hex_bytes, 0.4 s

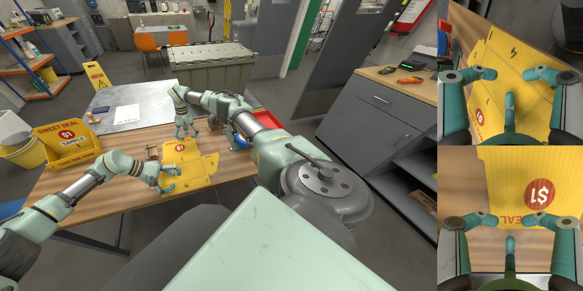R -169 552 576, 4 99 -12, -97 6 22, 43, tips 0 -29 132, 25 15 132, -25 15 132. L -180 557 324, 72 67 15, -14 36 -92, 46, tips 0 31 131, 27 -16 132, -27 -17 132. Base. Head -45 47. Camera 1405, 0 73 68, 100 0 0

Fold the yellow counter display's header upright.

7F880180A800800800B268008008008008008008008008007FB7FF803800800800AA380080080080080080080380C808800800800800800
